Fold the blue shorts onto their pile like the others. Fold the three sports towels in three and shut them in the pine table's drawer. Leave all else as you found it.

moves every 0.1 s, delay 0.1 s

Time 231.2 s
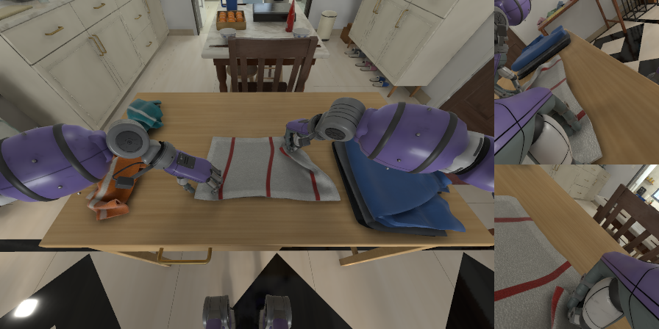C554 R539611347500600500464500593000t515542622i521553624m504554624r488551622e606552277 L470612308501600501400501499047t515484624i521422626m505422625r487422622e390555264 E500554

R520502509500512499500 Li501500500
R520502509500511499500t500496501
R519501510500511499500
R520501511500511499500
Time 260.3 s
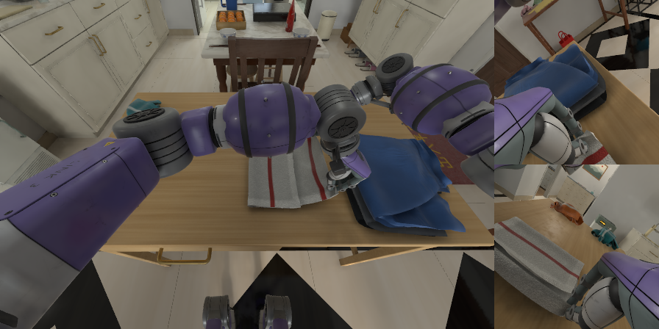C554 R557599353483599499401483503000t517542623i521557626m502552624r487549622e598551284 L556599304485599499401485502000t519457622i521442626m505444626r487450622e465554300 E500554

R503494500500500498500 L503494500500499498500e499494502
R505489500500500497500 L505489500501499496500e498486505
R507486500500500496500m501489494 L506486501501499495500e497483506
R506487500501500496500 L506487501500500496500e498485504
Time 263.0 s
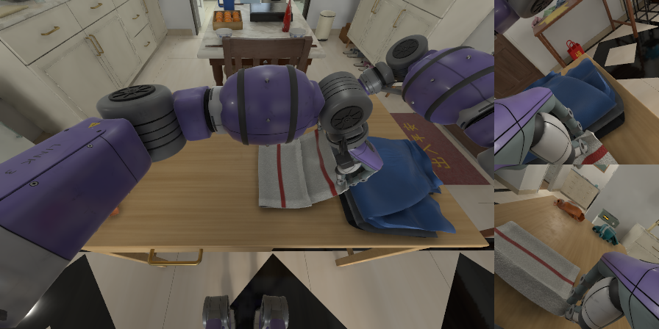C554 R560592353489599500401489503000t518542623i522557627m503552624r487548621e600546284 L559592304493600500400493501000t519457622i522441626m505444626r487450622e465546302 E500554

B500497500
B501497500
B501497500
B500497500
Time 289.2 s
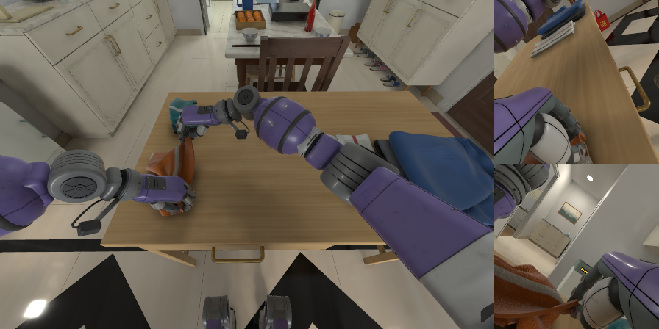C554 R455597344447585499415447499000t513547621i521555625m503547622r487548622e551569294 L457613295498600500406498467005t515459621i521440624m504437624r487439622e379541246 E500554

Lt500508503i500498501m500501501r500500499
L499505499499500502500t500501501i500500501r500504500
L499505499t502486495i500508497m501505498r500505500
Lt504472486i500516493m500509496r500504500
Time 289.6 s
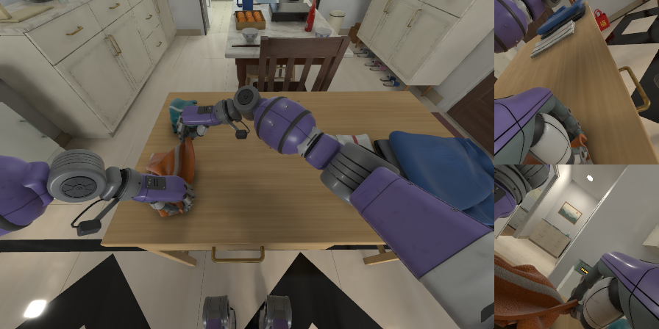C554 R455597344447585499415447499000t513547621i521555625m503547622r487548622e551569294 L457612295497600500406497467009t515463623i521440625m504438625r487438622e379541247 E500554

L498504499500500501500t505465480i499521490m500511495r500503500
L499503499500500502500
L500503500t505469482
L500503501499500501500m501508497
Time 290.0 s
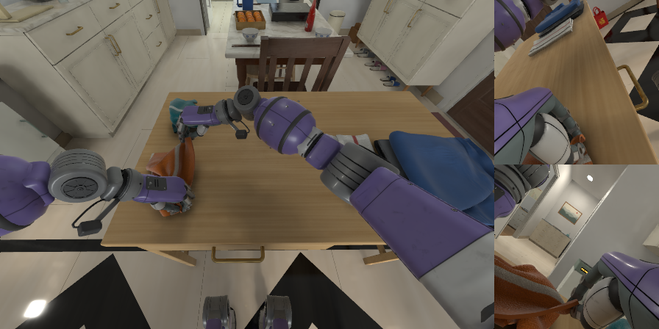C554 R455597344447585499415447499000t513547621i521555625m503547622r487548622e551569294 L456613294495600499406495467000t514457621i518443623m504442623r487443622e379541247 E500554

L499504501499500501500t507468482i503520492m501509497r500501500
hold
Lt507468481i503521491m501510496r500502500
L499504502t508467481
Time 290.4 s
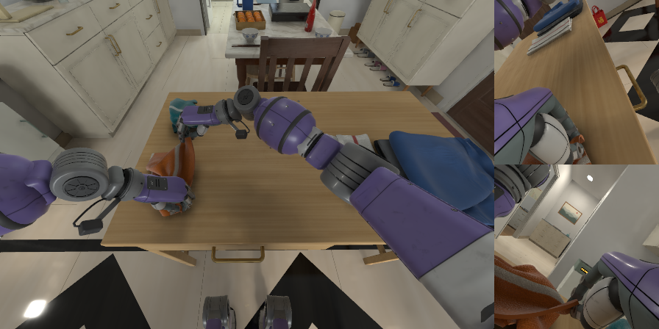C554 R455597344447585499415447499000t513547621i521555625m503547622r487548622e551569294 L457613294494600498406494467000t513457621i516442623m504442624r487443622e379541247 E500554

Li503522490m501511495r500502500
Li500522490m500511495
L500503498
Lt506467480i501523490
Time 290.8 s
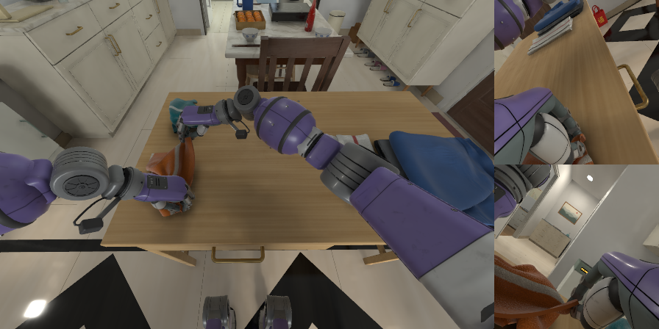C554 R455597344447585499415447499000t513547621i521555625m503547622r487548622e551569294 L457613294494600499406494467000t514457621i519442624m505443624r487445622e379541248 E500554

hold
Lr500501500
Lm501511495
Lt506466480
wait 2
Li500523489m500512494
Lt506466479
Lr500501499
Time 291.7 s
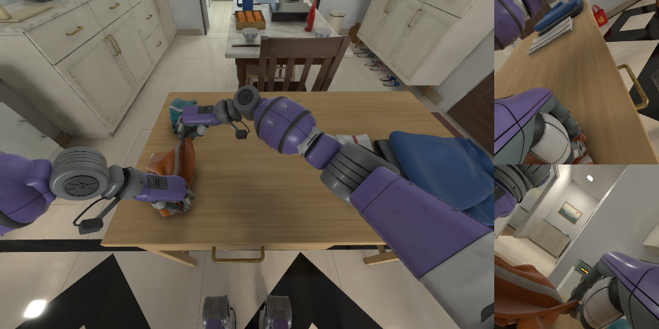C554 R455597344447585499415447499000t513547621i521555625m503547622r487548622e551569294 L457612295494600499406494467000t515457622i520442624m505443625r487446622e379541247 E500554

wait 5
R501495501500500498500 L500493499500502500500
R501489503500500495500 L500481499500504498500
R502481504500500492500 L501465501501506496500i498524489
R502476505500501491500 L501457501501507496500
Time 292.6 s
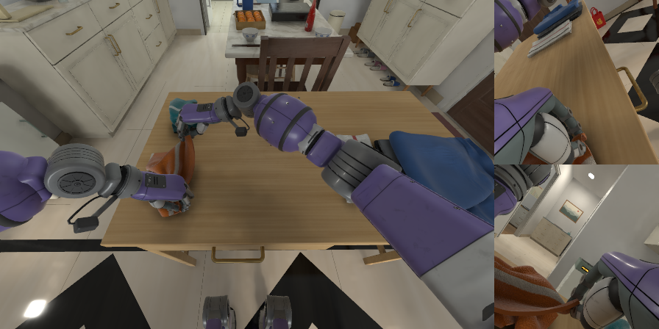C554 R456595344450586499414450499000t513547621i521555625m503547622r487548622e552567295 L457609294495600499405495470000t516456622i521442625m504443625r487447621e379540246 E500554

R502470506500501490500 L502452503500508497500
R502467506500501489500e498465514 L502451503500509498500
R501463507500502489500e496461514 L502451504500510499500t505465479
R501461507500502490500 L502452504500510500500
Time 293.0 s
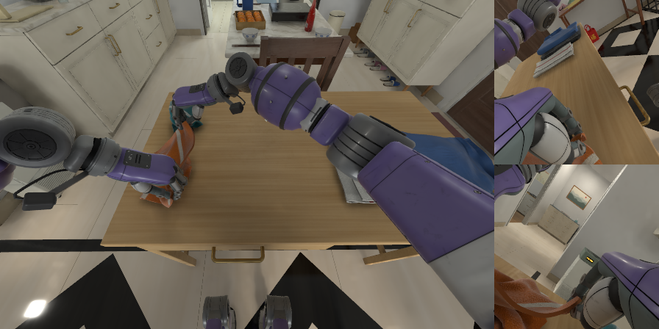C554 R457584346462593500407462500000t513547621i521555625m503547622r487548622e551555300 L457590295499600500402500480000t516456622i521442625m504443625r487447621e378535245 E500554

R501459506501502491500 L503451505500508501500
R501459505502502492500 L503452504501506500500i498525488m500513494r500501500
R500456505504502493500 L502451504502505500500
R500454505505502494500i498473486 L502452503503504500500m501513494e503487511
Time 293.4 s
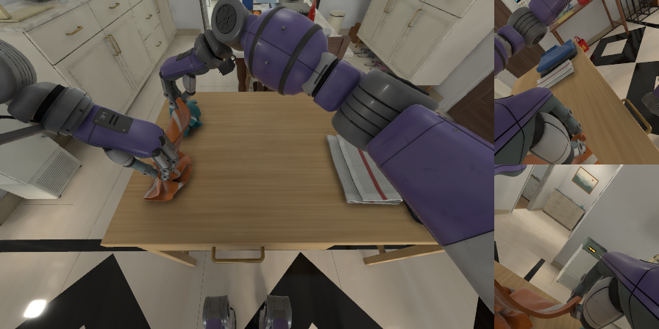C554 R458568349475597502403475502000t513547621i521555625m503547622r487548622e549541304 L458570297499600501400499492000t516456622i521442625m504443625r487447621e379532250 E500554

R500452504506502495500 L502451504503503500500i498526488
R501453503506502495500 L502452504503503501500r500501500
R501453503505502495500 L502452503503503501500
R500451503505502496500e490462497 L502451503504502500500t505466479m501513494
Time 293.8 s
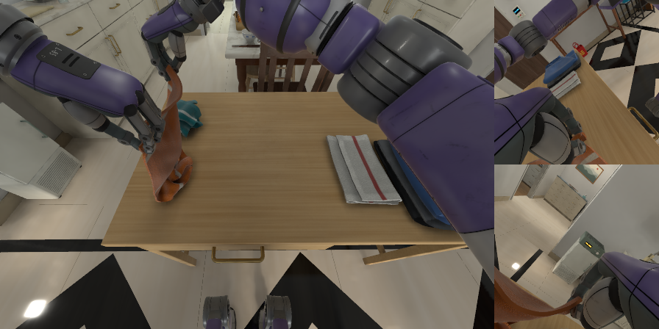C554 R458550351482598510402482503000t513547621i521555626m503547622r487548622e546528305 L459551299499600506400499497000t516455622i522442626m504443625r487448621e381528256 E500554

R500452501506502497500e495476497 L502452502503501500500e508483515
R501452501506502498500e491467494 L502452502503500500500
R501452501505502498500e492461490 L502451502503500500500
R502453501505502499500e494456488 L502454501
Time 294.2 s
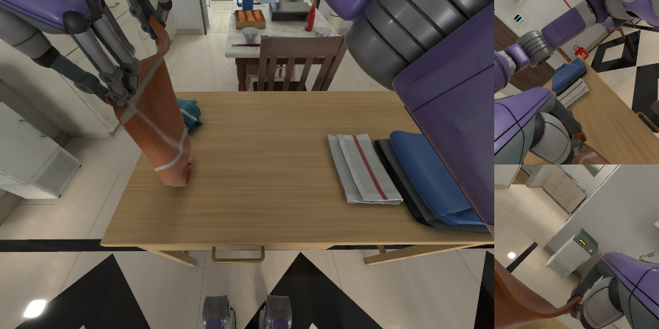C554 R459530352487598518401486505000t513547621i521555626m503547622r487548622e542514303 L460530300499599510400499499000t516455622i522442626m504443625r487449621e385520262 E500554

R501464500504502499500e493467489 L502463500502500500500i498526487
R501473500503501499500e494476490 L502474500
R500486500e496486493 L501486501
R500495501501500500500e499497498
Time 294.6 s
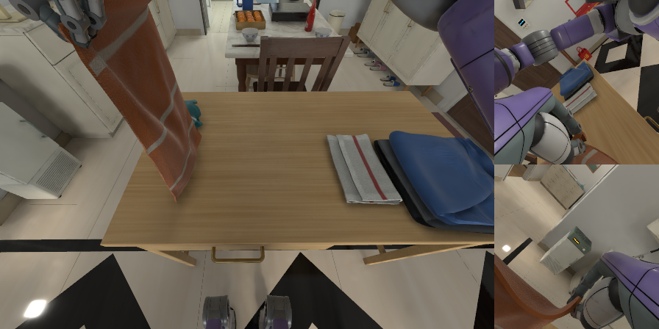C554 R459514352490597523401488507000t513547621i521555626m503547622r487548622e539500299 L461515300499599513400499499000t516455622i521442626m504443625r487449621e389513267 E500554

Re501501500
hold
hold
hold
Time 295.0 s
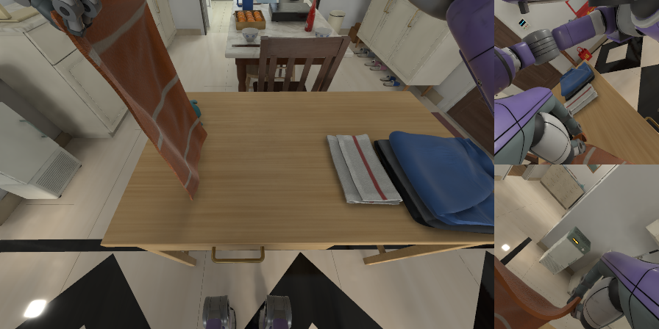C554 R459513353490596524401488506000t513547621i521555626m503547622r487548622e539499298 L461514300499599513400499499000t516455622i521442626m504443625r487449621e389513268 E500554

hold
hold
hold
hold
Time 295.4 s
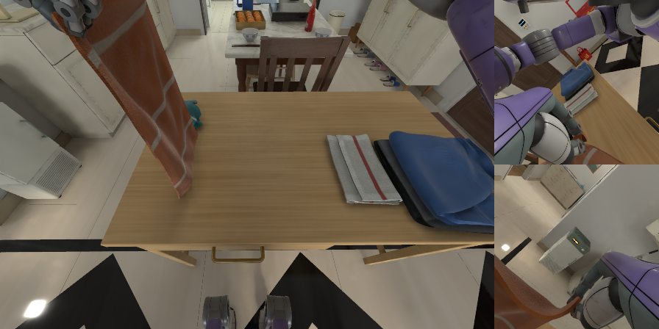C554 R459513353490596524401488506000t513547621i521555626m503547622r487548622e539499298 L461514300499599513400499499000t516455622i521442626m504443625r487449621e389513268 E500554

hold
hold
hold
hold
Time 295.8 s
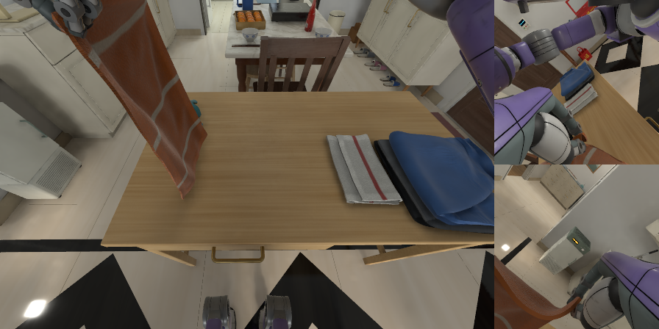C554 R459513353490596524401488506000t513547621i521555626m503547622r487548622e539499298 L461514300499599513400499499000t516455622i521442626m504443625r487449621e389513268 E500554

hold
hold
hold
hold
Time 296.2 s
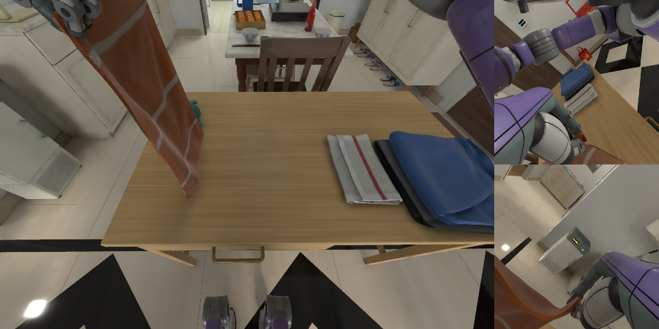C554 R459513353490596524401488506000t513547621i521555626m503547622r487548622e539499298 L461514300499599513400499499000t516455622i521442626m504443625r487449621e389513268 E500554

hold
hold
hold
hold
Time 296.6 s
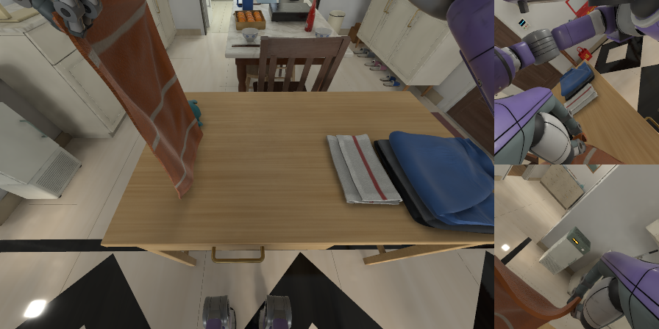C554 R459513353490596524401488506000t513547621i521555626m503547622r487548622e539499298 L461514300499599513400499499000t516455622i521442626m504443625r487449621e389513268 E500554

hold
hold
hold
hold
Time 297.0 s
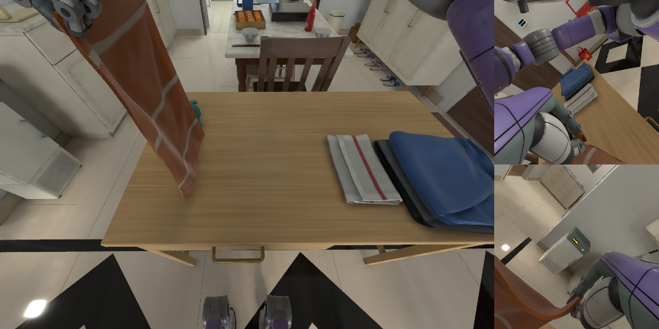C554 R459513353490596524401488506000t513547621i521555626m503547622r487548622e539499298 L461514300499599513400499499000t516455622i521442626m504443625r487449621e389513268 E500554

hold
hold
hold
hold
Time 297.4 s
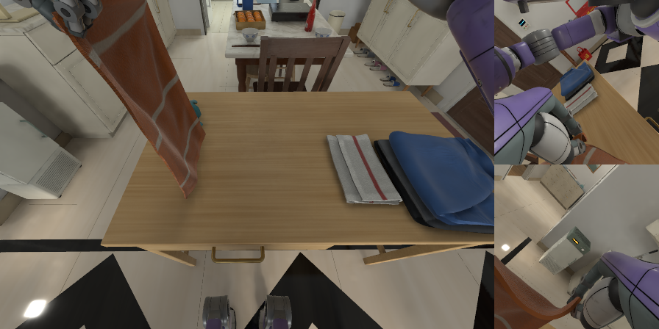C554 R459513353490596524401488506000t513547621i521555626m503547622r487548622e539499298 L461514300499599513400499499000t516455622i521442626m504443625r487449621e389513268 E500554

hold
hold
hold
hold
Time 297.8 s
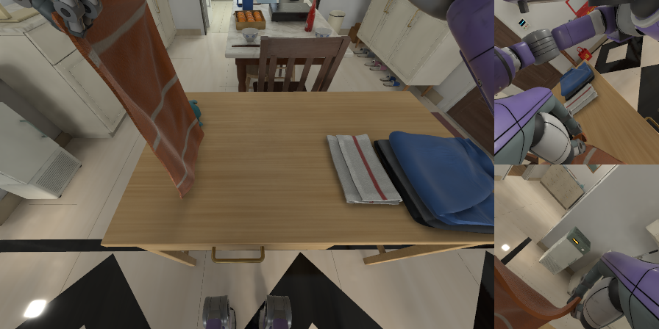C554 R459513353490596524401488506000t513547621i521555626m503547622r487548622e539499298 L461514300499599513400499499000t516455622i521442626m504443625r487449621e389513268 E500554

hold
hold
hold
hold
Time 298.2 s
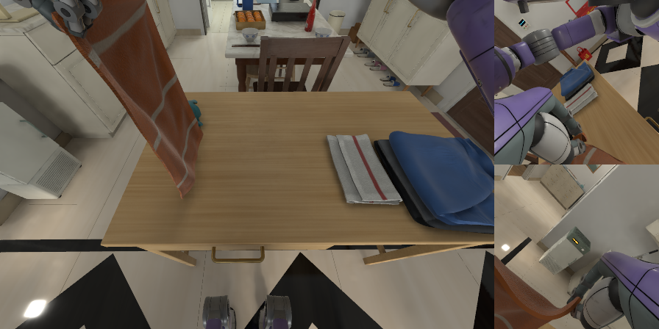C554 R459513353490596524401488506000t513547621i521555626m503547622r487548622e539499298 L461514300499599513400499499000t516455622i521442626m504443625r487449621e389513268 E500554

hold
hold
hold
hold
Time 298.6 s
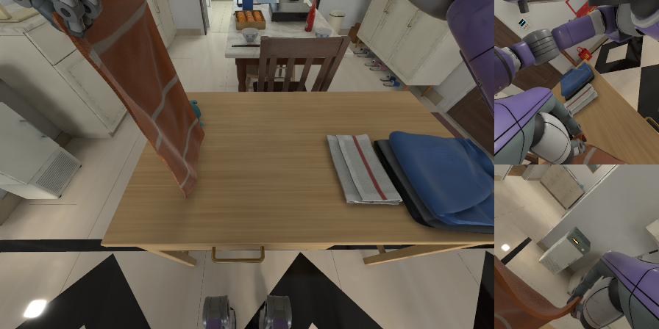C554 R459513353490596524401488506000t513547621i521555626m503547622r487548622e539499298 L461514300499599513400499499000t516455622i521442626m504443625r487449621e389513268 E500554

hold
hold
hold
hold
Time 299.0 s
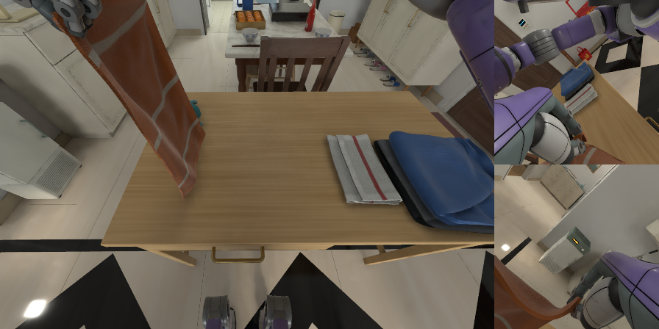C554 R459513353490596524401488506000t513547621i521555626m503547622r487548622e539499298 L461514300499599513400499499000t516455622i521442626m504443625r487449621e389513268 E500554

hold
hold
R508505501499500501500 L507502500500500501500
R517511502499499502500 L515506500500500502500
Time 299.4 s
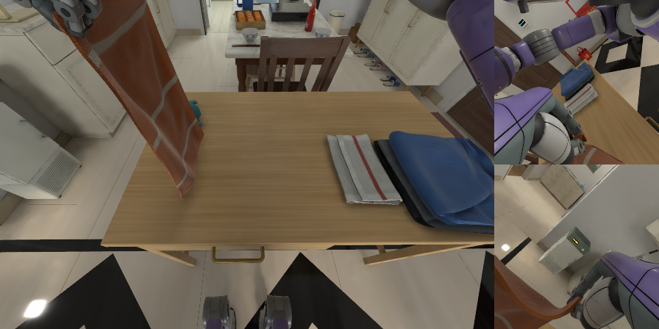C554 R459513353490596524401488506000t513547621i521555626m503547622r487548622e539499298 L461514300499599513400499499000t516455622i521442626m504443625r487449621e389513268 E500554

R527517503498499504500 L525510501500500503500
R533521503498498505500 L530514501499500504500
R534524503497498504500 L532516501499500504500
R534525502497498504500 L533518501499500504500
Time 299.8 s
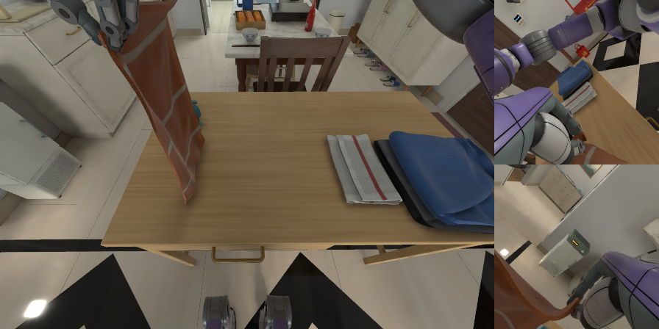C554 R468519353485596522402483505000t513547621i521555626m503547622r487548622e552505301 L469518300495599513400495498000t516455622i521442626m504443625r487449621e393512273 E500554

R533525501497498503500e537521499 L532521501499500504500
R534526501497499503500e535519498 L533524500499500504500
R533526501497499503500 L532526500499499504500
R532525501497499503500 L532526501499499504500e521498518
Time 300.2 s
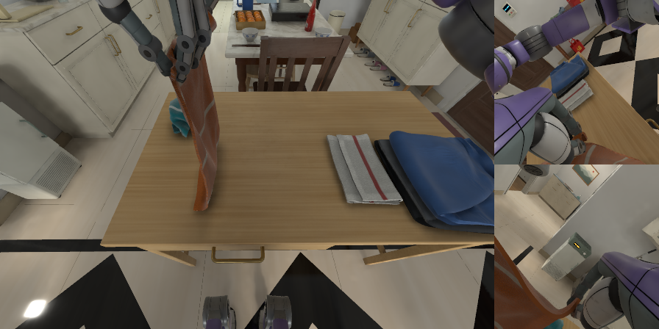C554 R482529354479596518402478504000t513547621i521555625m503547622r487548622e567514301 L482526301489599511401489498000t516455622i521442626m504443625r487449621e401510281 E500554

R533526502497498503500 L533527501499500504500
R533525502498498503500 L533527501498500503500
R533526501497499503500 L532527500498500503500
R533524501497499503500 L532525501499500502500
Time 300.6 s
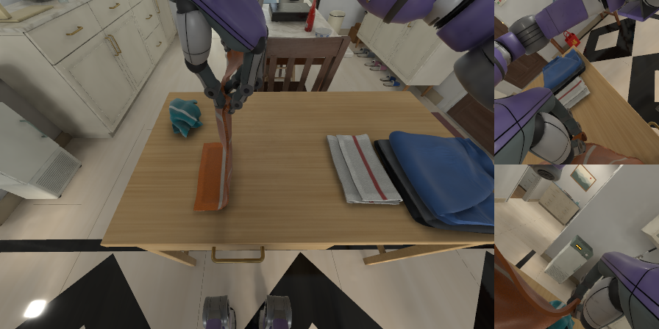C554 R495540354475596514403474502000t513547621i521555625m503547622r487548622e578523299 L495537301483598509401483498000t516455622i521442626m504443625r487449621e411511290 E500554

R533524501497499502500 L532524501499500502500
R534526501498499502500 L533526501499500502500e531502515
R534525501498499502500 L534526500499500503500
R534525501498499502500 L534525500499500503500
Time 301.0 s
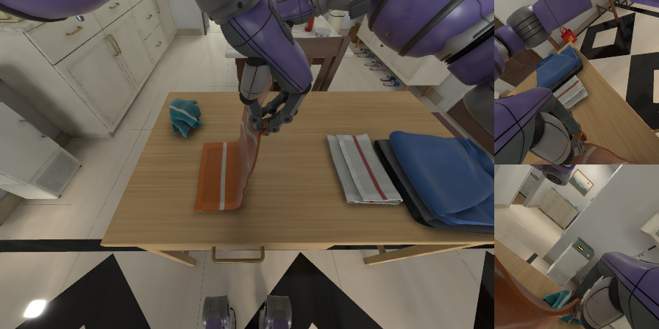C554 R509550355471595511404471502000t513547621i521555625m503547622r487548622e587531295 L508547301480598507402480498000t516455622i521442626m504443625r487449621e423512296 E500554

R533524501497498503500e515512489 L532525501498499502500
R533525501497498503500 L532526501498499502500
R533525501497499502500 L531526501499500502500
R532525501498499501500 L531526500499500502500
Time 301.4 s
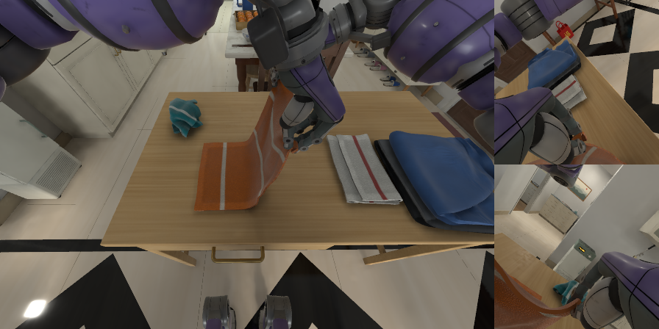C554 R523560355467594507406467501000t513547621i521555625m503547622r487548622e594537291 L522558301476597504403476498000t516455622i521442626m504443625r487449621e437515302 E500554

R532527501498499501500 L531527501
R531527501498499500500 L531528501499500500500e529513504
R530527501 L529528501499500499500e526511502
R530527501498499500500 L529528500499500499500e527513501
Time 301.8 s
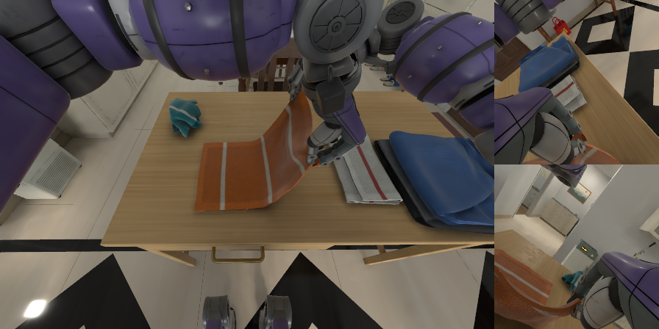C554 R536571355465594504406465501000t513548621i521555625m503547622r487548622e597543288 L534569302473596503404473498000t516455622i521442626m504443625r487449621e450520304 E500554

R531528501498500500500 L529529501499500500500t505465478
R529527501498500500500 L528529501499500500500
R523521501 L523522501
R515515500499499499500 L515516500
